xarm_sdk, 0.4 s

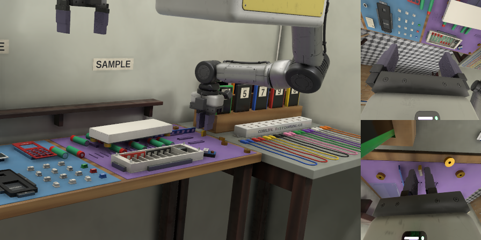R 432 -453 37, 0 0 -100, -99 -14 0, 19. L 420 51 333, 0 0 -100, 0 -100 0, 94. Base. Camera -563 778 405, 65 -73 -22, -73 -68 9
right.set_servo_cartesian([432.1, -453.4, 36.8, 179.9, 0.0, -81.9])
right.set_gripper_position(169)
left.set_servo_cartesian([420.0, 51.3, 332.7, -180.0, 0.0, 0.0])
left.set_gripper_position(850)
base.move(0.0, 0.0, 0.0)

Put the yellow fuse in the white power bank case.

right.set_servo_cartesian([432.1, -453.3, 26.8, 179.8, -0.3, -81.9])
left.set_servo_cartesian([420.2, 51.3, 332.8, -180.0, 0.0, 0.0])
